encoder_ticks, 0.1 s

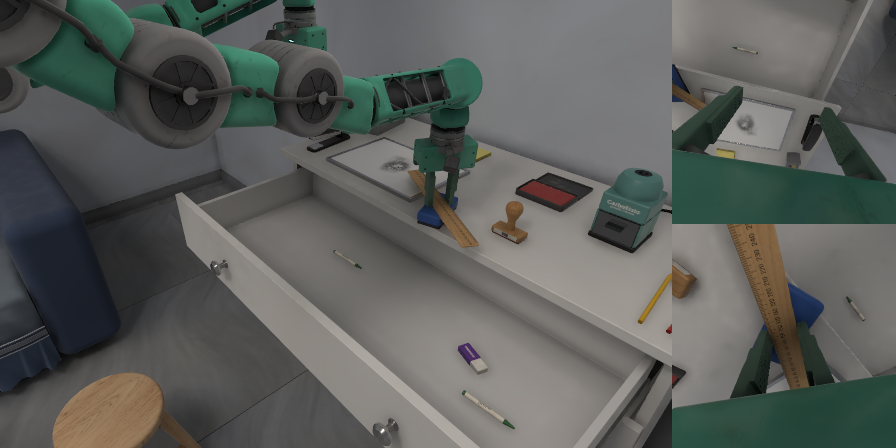R joints -5 51 12 21 149 101 93, 656 -176 175, 0 0 -100, -87 49 0, 33. L joints -12 9 81 18 126 140 138, 545 124 358, 0 0 -100, 0 100 0, 104. Torso joints 305. Camera -22 -666 648, 53 65 -54, 77 -64 -1
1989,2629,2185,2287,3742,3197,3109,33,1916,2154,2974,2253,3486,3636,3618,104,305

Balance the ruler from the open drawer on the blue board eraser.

1989,2633,2180,2285,3744,3193,3110,0,1916,2155,2973,2253,3486,3636,3618,104,305
